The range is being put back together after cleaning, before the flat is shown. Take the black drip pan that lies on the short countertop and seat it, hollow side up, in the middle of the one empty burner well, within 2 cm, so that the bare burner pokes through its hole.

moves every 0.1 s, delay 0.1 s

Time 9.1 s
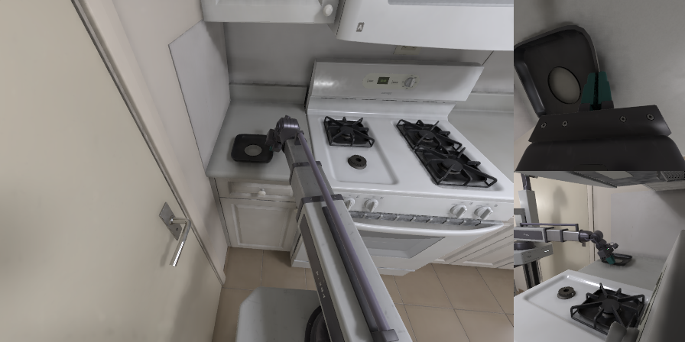C547 R519648417480587546596526492003e532607370

R500473500e501476498
R500476499e500477499
R500484499e500484500
R500493500
hold
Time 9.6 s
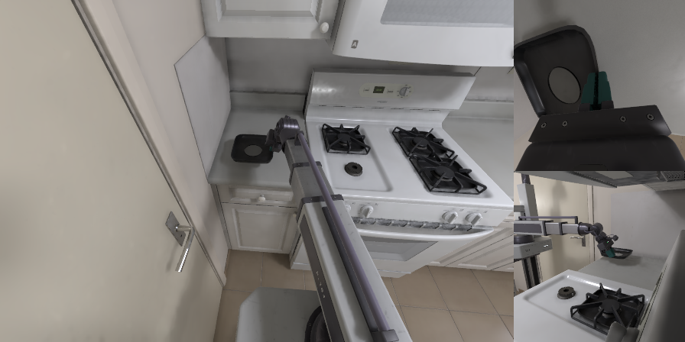C547 R519648417480587546596526492003e532606370

hold
hold
R513499498
R528499495
R543500493
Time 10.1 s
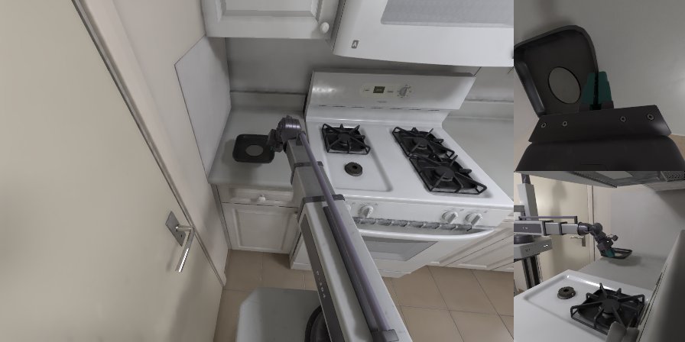C547 R523648417480587546596526492003e533606370

R550500492
R555500492
R556500491
R556500491
R557500491
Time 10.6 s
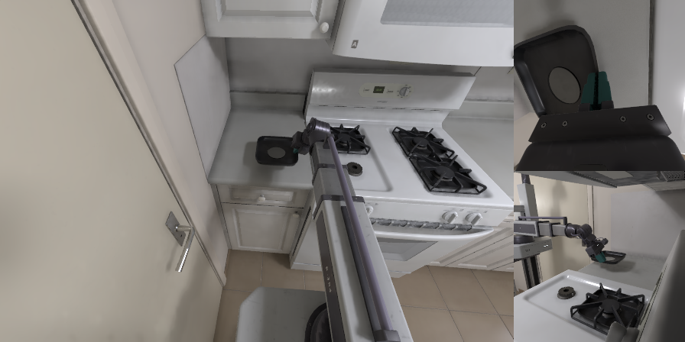C547 R549648412480586546596527492003e554606366

R556500492
R556500492
R556500492
R556500491
R556500491
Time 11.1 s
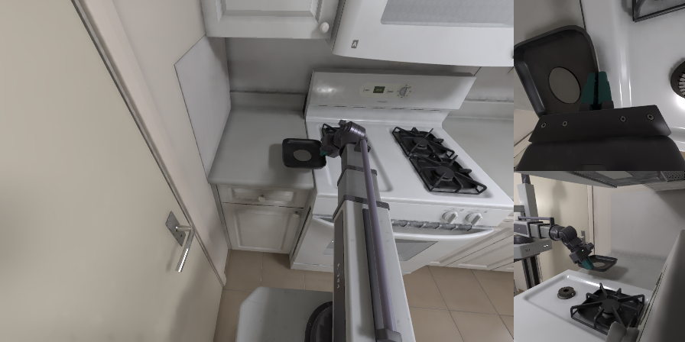C547 R577648408480586546596527492003e577606362

R556500492
R556500492
R556500492
R556500492
R556500492500500500500
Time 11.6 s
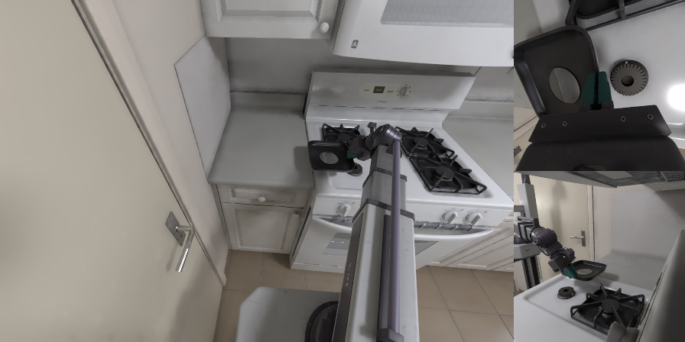C547 R606648403480586546596527492003e601606359

R557500492
R555500492
R544500493
R531500495
R515500497
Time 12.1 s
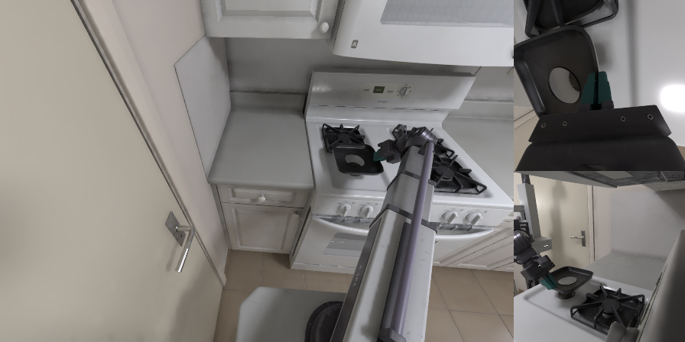C547 R631648399480586546596527492003e625606357

R505500499
hold
hold
R500502500
R500508500e501509500
R500517500e500517501
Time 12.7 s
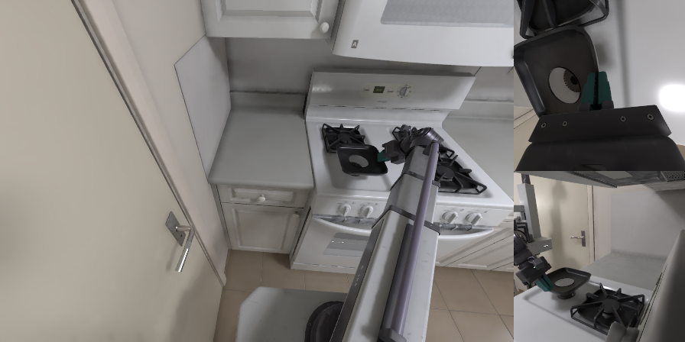C547 R634648399480587546596526492003e628606357

R500525500e500522502
R500528500e500524502
R500527500e500524501
R500522500e501523499
R500513500e501514499
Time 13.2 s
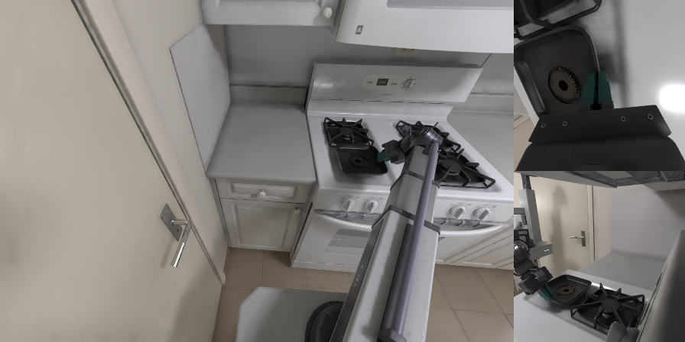C547 R634648399480587545596526492003e628606357

hold
hold
hold
hold
R500500500500500500520
hold
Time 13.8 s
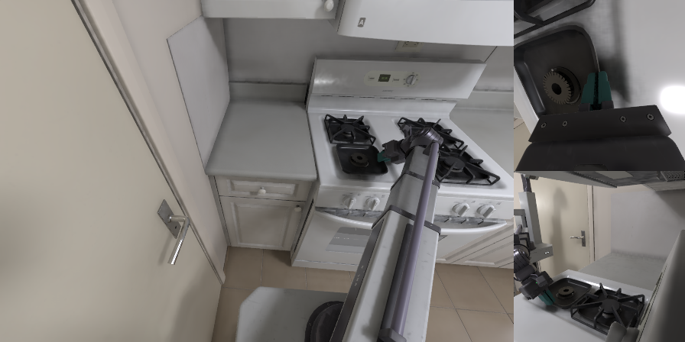C547 R634648399480587546596526492003e628606357

hold
hold
hold
hold
hold
hold
